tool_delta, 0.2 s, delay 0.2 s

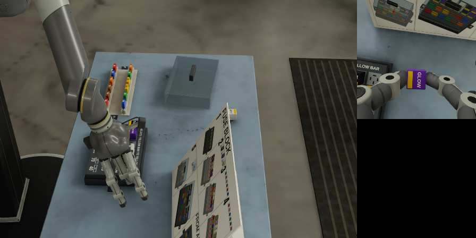R -129 1043 1038, 36 93 3, 8 0 -100, 21, tips 0 -24 175, 30 96 176, 0 21 177, -30 95 176. Camera 2027, 0 64 77, 100 0 0

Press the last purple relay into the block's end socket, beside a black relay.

R496481498513500468486t500522491i500500500m500467484r500500500
